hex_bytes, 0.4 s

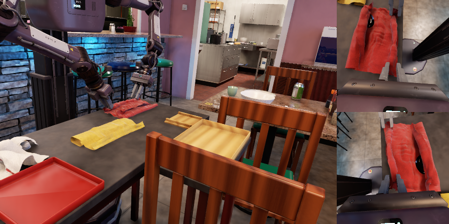R -242 352 1043, 29 83 47, 86 0 -51, 19. L -145 352 1216, -29 83 -47, -86 -1 52, 19. Base. Camera 379, 3 33 94, 100 -8 0

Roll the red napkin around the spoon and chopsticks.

7C57F985E7FC8477FED437BD8028597FD833800D48800800800
